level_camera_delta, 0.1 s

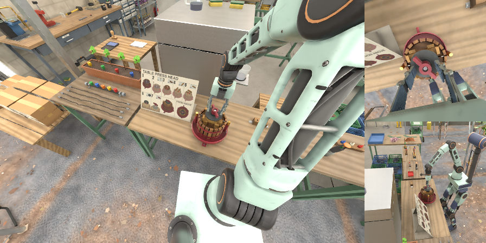R 187 525 442, 0 100 0, 93 0 -36, 60. Base. Camera 1541, 0 82 57, 100 0 0

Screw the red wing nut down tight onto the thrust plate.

R500499500500500500500 B500500500
